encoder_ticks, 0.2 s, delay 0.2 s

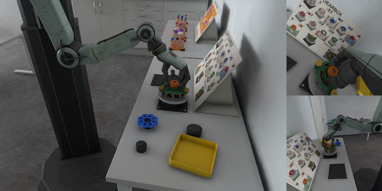R joints -72 7 106 -5 -76 7, 245 515 115, 0 0 -100, 43 90 0, 34, tips 20 30 148, 31 83 149, 8 84 149, -13 48 72. Torso joints 730. Base. Camera 1046 167 603, -81 20 -54, 25 97 -2
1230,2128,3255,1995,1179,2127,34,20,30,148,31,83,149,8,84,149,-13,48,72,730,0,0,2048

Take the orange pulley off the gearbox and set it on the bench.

1230,2132,3268,1995,1162,2125,19,21,42,146,30,75,149,8,79,148,-13,50,69,730,0,0,2048
